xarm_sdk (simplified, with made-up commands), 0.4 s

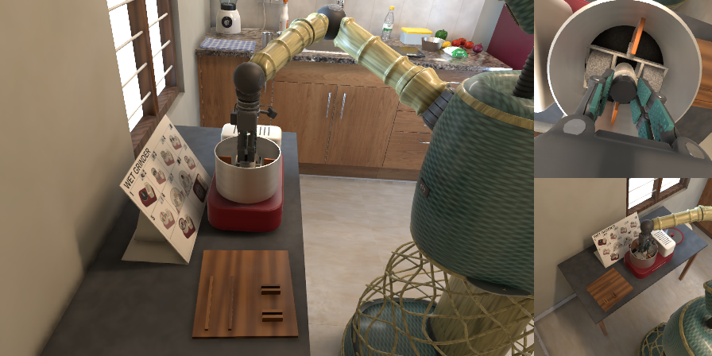R 676 -194 232, 0 -1 -100, 7 100 -1, 39. Base. Camera 651 793 803, -3 -83 -56, -100 1 5
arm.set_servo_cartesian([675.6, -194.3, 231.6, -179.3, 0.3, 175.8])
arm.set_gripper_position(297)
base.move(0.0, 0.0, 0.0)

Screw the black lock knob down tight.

arm.set_servo_cartesian([674.6, -192.2, 231.2, -179.3, 0.6, 127.7])
arm.set_gripper_position(259)
